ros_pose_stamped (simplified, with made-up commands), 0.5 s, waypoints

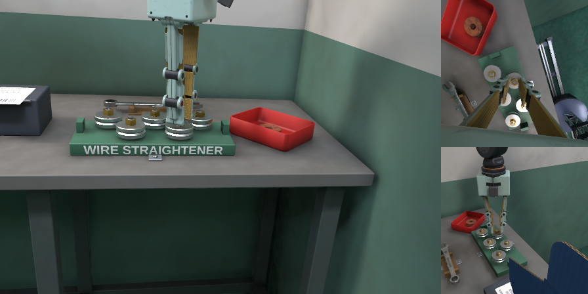R 845 421 80, 0 0 -100, -47 -88 0, 27. Camera 789 -317 307, 17 91 -37, 99 -16 7
pose: {position: {x: 0.8455, y: 0.4215, z: 0.0801}, orientation: {x: 0.971, y: -0.241, z: -0.001, w: 0.000}}
gripper: {position: 0.0273}

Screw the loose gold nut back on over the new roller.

pose: {position: {x: 0.8455, y: 0.4215, z: 0.0795}, orientation: {x: 0.989, y: -0.147, z: -0.001, w: 0.000}}
gripper: {position: 0.0142}
